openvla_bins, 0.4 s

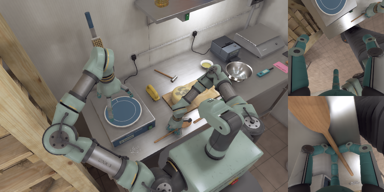R 198 236 1302, -3 68 73, -41 66 -63, 6, tips 0 -10 129, 14 7 132, -7 -1 128. L -129 29 833, 6 64 77, 87 -40 27, 142, tips 0 82 147, 71 -41 147, -71 -41 147. Camera 1160, -5 -64 -77

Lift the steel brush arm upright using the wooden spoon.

128 128 128 128 128 128 27 128 123 129 136 134 131 121 131 130 128 128 128 128 128 128 255 128 128 128 128 128 128 128 128 128
